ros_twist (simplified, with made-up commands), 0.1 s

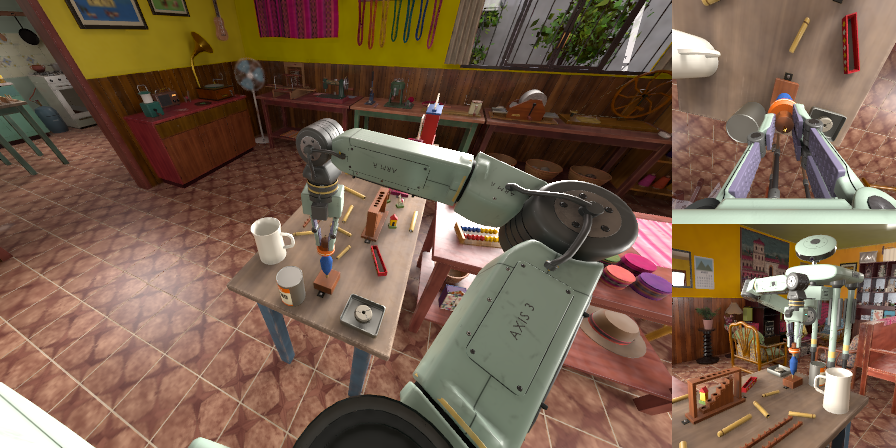R 602 202 188, 0 0 -100, 21 -98 0, 21. Base. Camera 235 31 584, 71 27 -65, 36 -93 0

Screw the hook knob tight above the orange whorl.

twist: {linear: {x: 0.000, y: 0.000, z: 0.000}, angular: {x: 0.00, y: 0.00, z: -2.05}}
gripper: {position: 0.010}
cmd_vel: {linear: {x: 0.000, y: 0.000}, angular: {z: 0.00}}
